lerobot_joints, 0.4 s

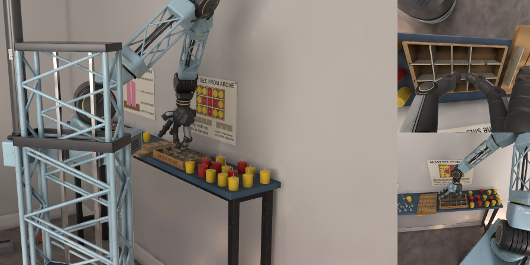R joints 59 44 52 123 -52 33 -21, 596 -128 72, 10 10 -99, 64 75 14, 9, tips 0 -18 176, 30 121 160, 0 15 178, -30 124 158. Torso joints 495. Camera -1497 -778 609, 94 26 -22, 26 -97 0
{"j1.pos": 59.3, "j2.pos": 43.9, "j3.pos": 52.3, "j4.pos": 123.4, "j5.pos": -52.4, "j6.pos": 33.4, "j7.pos": -20.7, "grip.pos": 6, "thumb_x.pos": 0.0, "thumb_y.pos": -17.9, "thumb_z.pos": 176.0, "index_x.pos": 30.3, "index_y.pos": 121.0, "index_z.pos": 160.3, "middle_x.pos": 0.0, "middle_y.pos": 14.5, "middle_z.pos": 177.7, "ring_x.pos": -30.3, "ring_y.pos": 124.0, "ring_z.pos": 157.6, "t1.pos": 494.9}

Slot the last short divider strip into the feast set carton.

{"j1.pos": 45.5, "j2.pos": 46.0, "j3.pos": 50.0, "j4.pos": 115.8, "j5.pos": -51.1, "j6.pos": 38.5, "j7.pos": -13.4, "grip.pos": 6, "thumb_x.pos": 0.0, "thumb_y.pos": -17.4, "thumb_z.pos": 175.6, "index_x.pos": 30.3, "index_y.pos": 125.5, "index_z.pos": 156.8, "middle_x.pos": 0.0, "middle_y.pos": 15.5, "middle_z.pos": 178.0, "ring_x.pos": -30.3, "ring_y.pos": 124.4, "ring_z.pos": 157.6, "t1.pos": 494.1}
